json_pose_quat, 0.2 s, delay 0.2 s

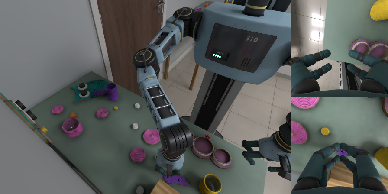R 528 -12 44, 0 0 -100, -44 90 0, 0, tips 19 -5 131, 19 7 131, -19 8 131, -19 -5 131. L 348 233 101, 0 0 -100, 23 -97 0, 35, tips 18 26 110, 19 -26 110, -19 -25 110, -19 26 110. Base. Camera 729 43 618, -56 -42 -72, -60 80 -1
{"right": {"position": [0.528, -0.012, 0.044], "rotation": [0.002, -0.228, 0.974, 0.000], "gripper": 0.000, "thumb": [0.019, -0.005, 0.131], "index": [0.019, 0.007, 0.131], "middle": [-0.019, 0.008, 0.131], "ring": [-0.019, -0.005, 0.131]}, "left": {"position": [0.348, 0.233, 0.101], "rotation": [0.000, -0.993, -0.115, 0.000], "gripper": 0.035, "thumb": [0.018, 0.026, 0.110], "index": [0.019, -0.026, 0.110], "middle": [-0.019, -0.025, 0.110], "ring": [-0.019, 0.026, 0.110]}, "base": [0.000, 0.000, 0.000]}

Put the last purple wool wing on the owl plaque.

{"right": {"position": [0.528, -0.014, 0.021], "rotation": [0.001, -0.228, 0.974, -0.001], "gripper": 0.001, "thumb": [0.019, -0.001, 0.130], "index": [0.019, 0.001, 0.128], "middle": [-0.019, 0.002, 0.129], "ring": [-0.019, 0.001, 0.129]}, "left": {"position": [0.348, 0.232, 0.101], "rotation": [0.001, -0.993, -0.115, 0.000], "gripper": 0.034, "thumb": [0.018, 0.025, 0.110], "middle": [-0.019, -0.026, 0.110], "ring": [-0.019, 0.025, 0.110]}}
